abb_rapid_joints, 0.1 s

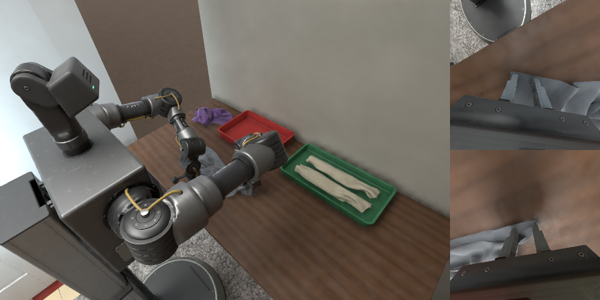R joints 85 2 -128 75 -52 5 -5, 537 -88 840, 0 -1 -100, -17 -98 1, 30. L joints 78 7 -119 110 -65 -22 152, 361 80 839, 0 0 -100, 63 77 0, 30. Torso joints 832. Base. Camera 44 -563 1755, 45 57 -68, 72 -68 -9
T_ROB_R: MoveAbsJ [85.0,2.5,-127.7,74.7,-52.4,4.6,-4.5], vmax, fine, tool0;
T_ROB_R: g_MoveTo 30.2;
T_ROB_L: MoveAbsJ [77.7,7.2,-119.0,110.1,-64.7,-21.9,151.7], vmax, fine, tool0;
T_ROB_L: g_MoveTo 30.4;
Set_torso [832.4];
Set_base [0.0,0.0,0.0];

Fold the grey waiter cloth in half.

T_ROB_R: MoveAbsJ [84.7,2.4,-127.8,74.3,-52.2,4.5,-4.6], vmax, fine, tool0;
T_ROB_L: MoveAbsJ [77.5,7.3,-119.0,110.0,-64.5,-22.0,151.5], vmax, fine, tool0;
